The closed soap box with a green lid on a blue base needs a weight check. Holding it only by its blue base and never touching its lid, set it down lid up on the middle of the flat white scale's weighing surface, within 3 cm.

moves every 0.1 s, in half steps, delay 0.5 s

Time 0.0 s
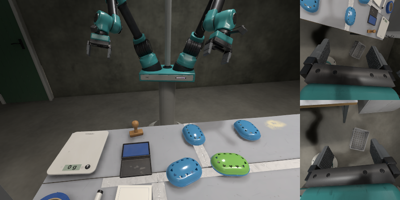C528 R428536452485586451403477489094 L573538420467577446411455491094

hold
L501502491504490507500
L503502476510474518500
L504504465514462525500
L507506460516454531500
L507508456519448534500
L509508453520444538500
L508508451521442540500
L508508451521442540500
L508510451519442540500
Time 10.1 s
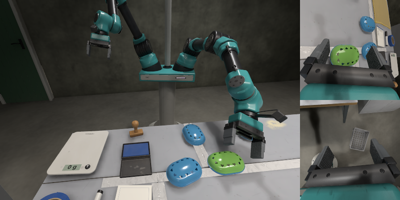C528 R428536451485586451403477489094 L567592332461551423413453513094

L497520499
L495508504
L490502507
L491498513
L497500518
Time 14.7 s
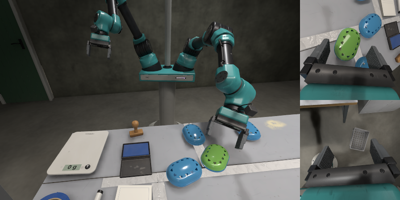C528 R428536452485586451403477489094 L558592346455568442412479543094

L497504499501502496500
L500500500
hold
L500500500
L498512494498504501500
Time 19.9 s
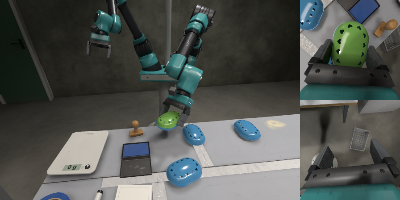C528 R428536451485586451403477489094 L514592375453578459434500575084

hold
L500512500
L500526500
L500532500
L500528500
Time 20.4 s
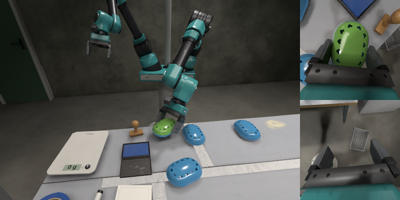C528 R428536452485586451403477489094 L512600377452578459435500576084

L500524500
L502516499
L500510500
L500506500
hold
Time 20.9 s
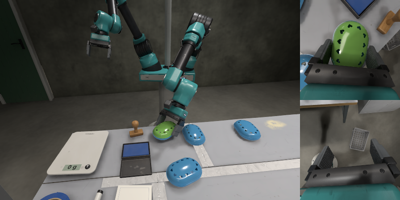C528 R428536451485586451403477489094 L512605377452578459435500576084

hold
L501502502500502500510
hold
L500502500
hold
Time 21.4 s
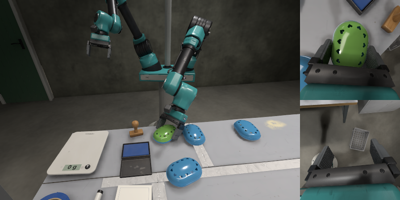C528 R428536452485586451403477489094 L512608376452578459435500576084

R510502491500504500500 L498490501
R528506477497508499500 L500474500
R548512460497514497500 L502450499
R563518447497518497500 L504428501
R571520438495520497500 L516414505
R573524438494522495500 L531412511
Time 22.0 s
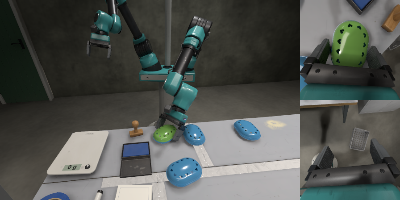C528 R428536451485586451403477489094 L512609377452578460436500577094

R573526440494522495500 L549418516
R573528440494522495500 L565432522
R573530438494522495500 L580444528
R571532438494520495500 L585458530
R571532440494520495500 L589468531
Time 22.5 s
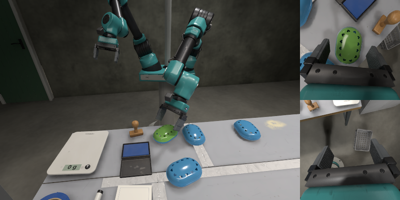C528 R444541438479585451402479505094 L514591378452578459436500577094

R571534440497522497500 L592474532
R571536440497522497500 L594476534
R570538441494522495500 L594480532
R570540443494522495500 L594482532
R570542443495520497500 L594486534
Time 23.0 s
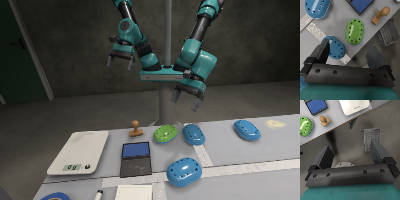C528 R464549421473583452405484526094 L534575385452577459436500577094

R568542443495520497500 L590486533
R566546444494522495500 L582488529
R564548444494522495500 L573492526
R565550446495522497500 L561494521
R563556447495522497500 L540496515
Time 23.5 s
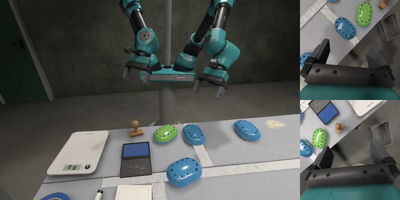C528 R484560405466583455412489547094 L561569393452577459436500577094

R562560449494520495500 L516500505
R553562456494518495500 L502500499
R545560463495518497500
R530556474496514499500
R518550484497506499500
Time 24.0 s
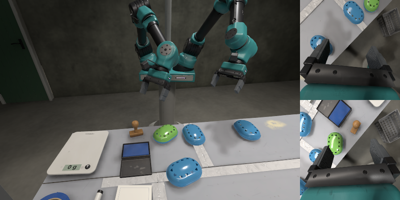C528 R502573389460582459424495565094 L581566401452577459436500577094

R508534491499502498500
R503516497
hold
hold
R497512497
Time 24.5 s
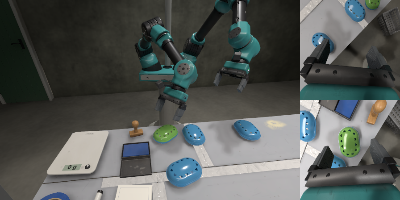C528 R514589379456582463435500576094 L582566401452578459436500577094

R496526493
R496538493
R496540493
R494540494498502501500
R494538495
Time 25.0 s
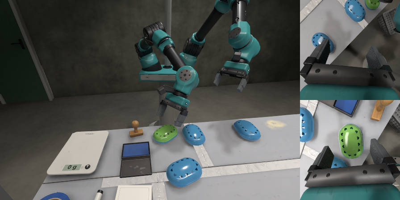C528 R515593378457582463435500576094 L582566401452578459436500577094

R497532497500500500500
R497528499
R497520499
R499514498
hold
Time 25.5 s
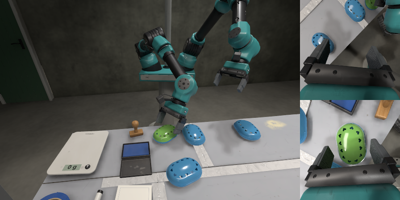C528 R513603377456582463436500577094 L582566401452578460436500577094

R500502500
R500500500500500500497
hold
R500500500500500500497
hold
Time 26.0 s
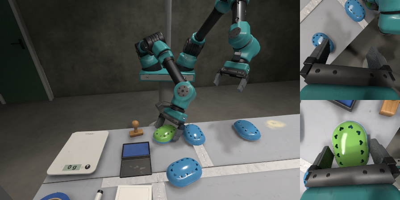C528 R513609376456582463436500577094 L582566401452578460436500577094

R500500500500500500497
hold
R500500500500500500496
hold
hold
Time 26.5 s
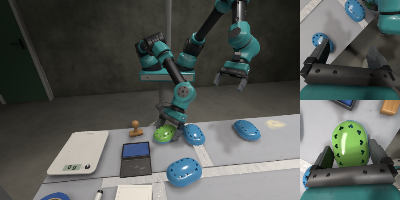C528 R513609376456582463436500577089 L582566401452578460436500577094

R500480500
R498456501500500500497
R491428499500496500497
R480414498500492500497
R458410492500490500500
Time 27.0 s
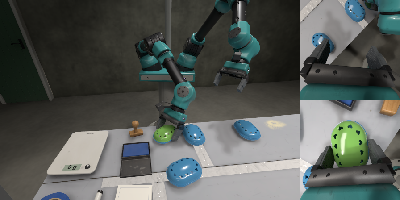C528 R513609376456582463436500577084 L582566401452578460436500577094

R436422490500490500500
R414438487500490500500
R407456485500490500500
R397470486500490500500
R395476485500490500500
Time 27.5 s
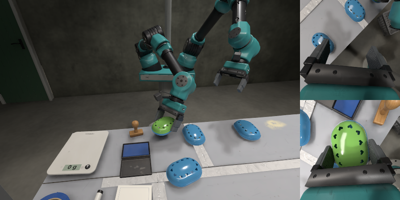C528 R510593376458582461433500574084 L582566401452578460436500577094

R395488484500490500500
R395494485500490500500
R395498484500490500500
R395500485500490500500
R393506485498490501500
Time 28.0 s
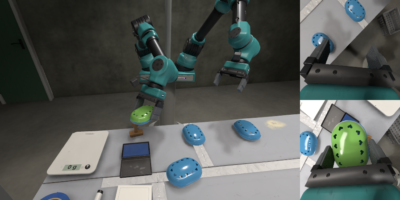C528 R484579372462582457426500567084 L582566401452578459436500577094

R395514485498490501500
R399524485500490500500
R405534485500490500500
R423548488500492500500
R450558493500494500500
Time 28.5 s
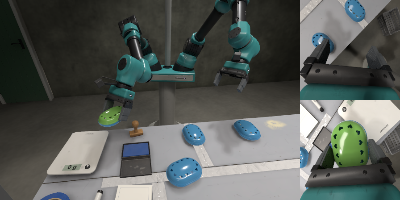C528 R458578368466582455420500560084 L582566401452578459436500577094

R475554495498494501500
R489544497
R498524501500498500500
R500506500
hold
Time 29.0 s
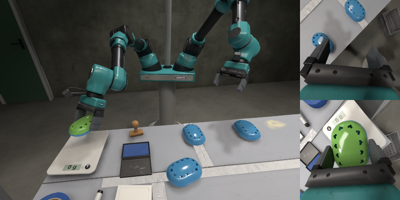C528 R430588364470582451415500552084 L582566401452578459436500577094

hold
R497514497
R493526492
R493534492
R494528495
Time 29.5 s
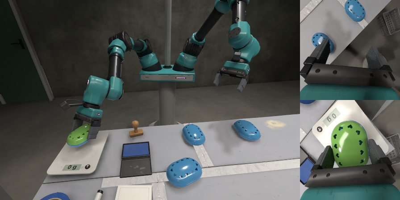C528 R428596364472582450413500550084 L582566401452578460436500577094

R497524499
R499514498
R501510497
R500506500
hold
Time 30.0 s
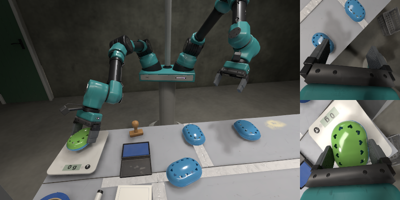C528 R427601362472582450413500550084 L582566401452578459436500577094

hold
hold
R500502500500500500510
hold
hold
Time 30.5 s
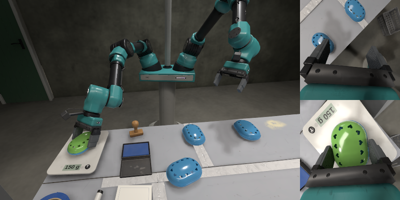C528 R427605362472582450413500550084 L582566401452578460436500577094

hold
R500490500
R500474500
R501452502
R501430504
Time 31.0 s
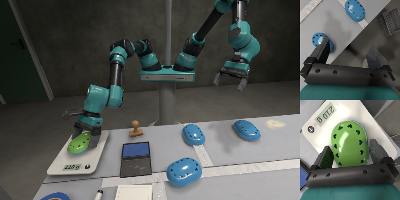C528 R427605362472582450413500550094 L582566401452578460436500577094

R504416513
R508414531
R510420545
R513434555
R513452557
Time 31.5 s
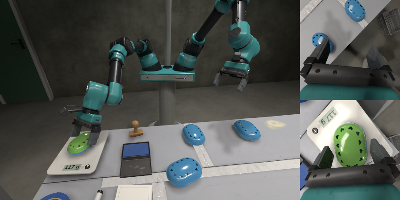C528 R427597362471582450413500550094 L582566401452578460436500577094

R512464551
R509480535
R505490515
hold
hold
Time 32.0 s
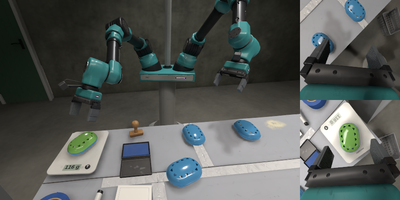C528 R429576373471582450413500550094 L582566401452578460436500577094

hold
hold
hold
hold
hold
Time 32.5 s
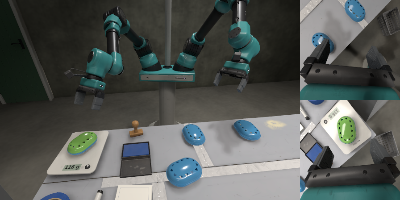C528 R431572379472582450413500550094 L582566401452578460436500577094

hold
hold
hold
hold
hold
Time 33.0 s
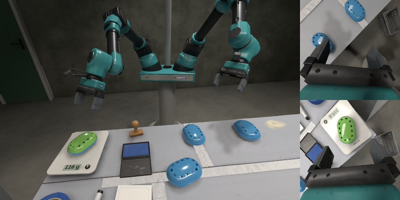C528 R431572379472582450413500550094 L582566401452578460436500577094

hold
hold
hold
hold
hold
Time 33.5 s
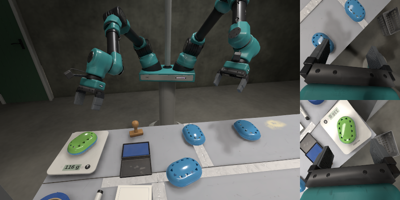C528 R431572379472582450413500550094 L582566401452578460436500577094

done
